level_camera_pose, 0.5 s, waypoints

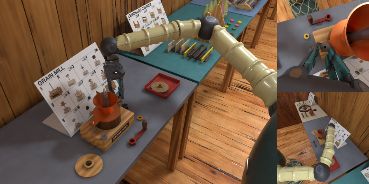R -99 758 905, 11 95 -29, -94 0 -34, 25. Base. Camera 903, 0 63 77, 100 0 0
R475689476511595471406500466025 B500500500

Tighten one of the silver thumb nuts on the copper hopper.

R480689476484595474416501554000
